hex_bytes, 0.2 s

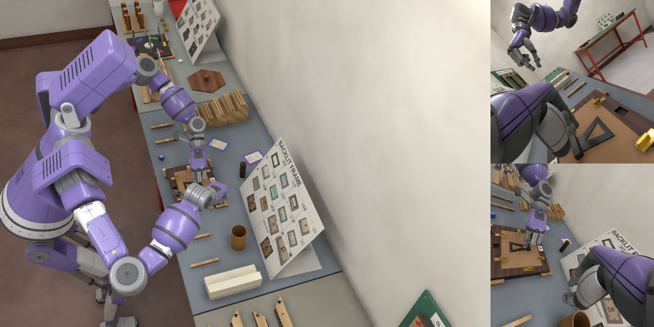R -50 1205 924, 4 100 8, 45 -9 89, 5, tips 15 32 125, 16 61 125, 6 43 74, -10 40 66. L -131 1335 1129, 4 95 -31, -14 31 94, 0, tips 21 -44 80, 17 -48 125, 6 -43 75, -10 -40 66. Base. Camera 1388, 3 73 68, 100 -4 0

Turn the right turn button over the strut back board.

800800800800800800F4580080080080080080080080080080080080072D5E18A5800800800FFF800800800800800800800800800800800800800800800
